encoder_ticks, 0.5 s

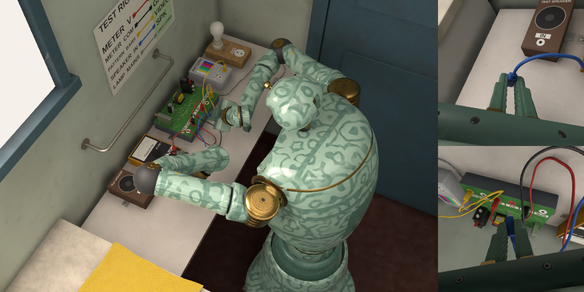R joints 94 23 -104 122 73 -121 115, 510 -85 129, 72 -13 -68, -28 84 -46, 12. L joints 116 29 -129 136 107 -131 -12, 420 254 137, 45 58 -68, 33 -81 -48, 12. Torso joints 257. Base. Camera -267 835 1684, 36 -44 -82, -80 -60 -3
3118,2312,862,3434,2876,674,3352,12,3373,2379,580,3599,3270,561,1911,12,257,0,0,2048

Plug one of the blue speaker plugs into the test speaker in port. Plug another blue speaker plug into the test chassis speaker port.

3019,2308,920,3277,2577,1033,3356,0,3264,2427,620,3493,2992,638,2085,0,256,0,0,2048
